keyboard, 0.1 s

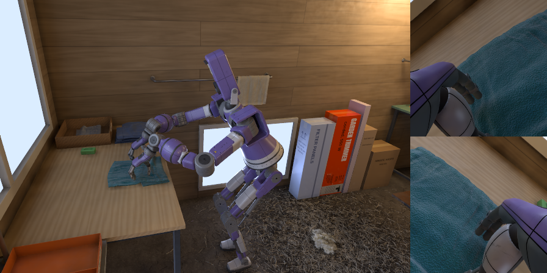R -372 800 1469, 5 100 2, -96 5 -26, 60, tips 15 9 124, 21 84 126, 4 84 125, -12 85 121. L -324 800 1288, 6 100 1, 96 -6 27, 60, tips 15 -9 124, 21 -84 125, 4 -84 125, -12 -85 121. Base. Camera 837, 1 40 92, 100 -2 0

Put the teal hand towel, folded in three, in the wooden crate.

R> a1 f4 x1 L> f3 x1
